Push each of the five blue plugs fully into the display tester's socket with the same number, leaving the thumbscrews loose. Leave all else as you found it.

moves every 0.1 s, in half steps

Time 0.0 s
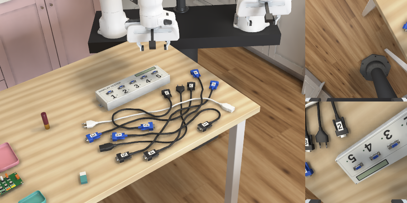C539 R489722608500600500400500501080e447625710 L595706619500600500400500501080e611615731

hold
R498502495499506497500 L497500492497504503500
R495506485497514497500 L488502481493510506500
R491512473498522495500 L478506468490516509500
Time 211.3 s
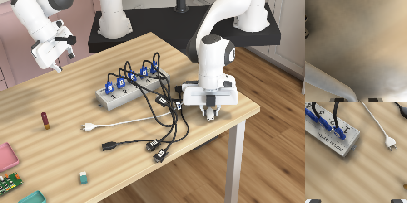C539 R407717583545588484465501406079e403635703 L539761551498596473600500494027e586683671

L493502495498502499500
L511500506500488500500
L521496512502478501500
L524500515502472501500
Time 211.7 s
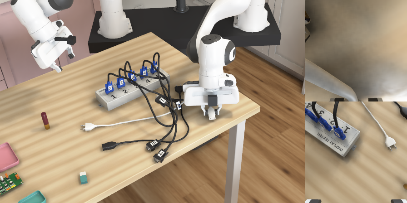C539 R407717583545588484465501406079e403635703 L541761552500596473600500501027e586681671

L523502517502468501500
L522502517501468498500
L522502517501468498500e485476511
L520502520501468498500
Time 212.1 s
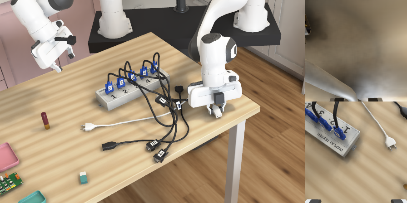C539 R407717583545588484465501406079e403635703 L546762555506596474596501526027e585675673

L518502520499470497500
L516504521498472499500
L514504518500478500500
L511502515501486498500
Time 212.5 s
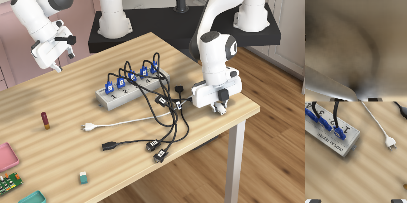C539 R407717583545588484465501406079e403635703 L549762560512596475589501547027e583670675

L507502509501494498500
L500502504
hold
hold
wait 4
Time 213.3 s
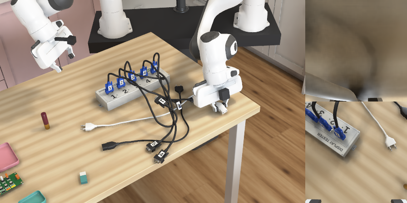C539 R407717583545588484465501406079e403635703 L550762561514596476587500549027e583669676

L499502502500500500523
hold
L500500500
hold
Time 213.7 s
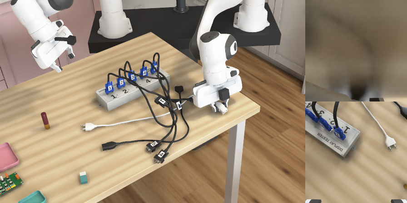C539 R407717583545588484465501406079e403635703 L550763561514596476587500549041e582669676

hold
hold
L499488502
L499468504
